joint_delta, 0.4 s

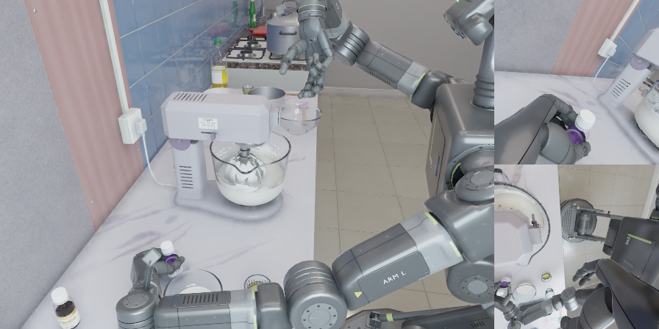R joints 113 24 -60 89 -57 100 29, 414 8 407, 27 81 -53, -58 -30 -76, 59, tips 15 10 124, 23 84 125, 6 84 125, -10 40 66, -21 39 60. L joints 59 22 5 33 80 -86 -16, 630 260 49, -23 -88 -42, -97 25 0, 23, tips 18 -24 125, 22 -59 125, 4 -64 125, -12 -63 121, -28 -58 109. Torso joints 227. Camera 264 775 666, 28 -81 -52, -95 -32 -1

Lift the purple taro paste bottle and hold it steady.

R500491494500499496511499t500500500m500500500r500500500l500500500 L493500501525500497517485t499473492i498514495m500509497r500504499l500500500
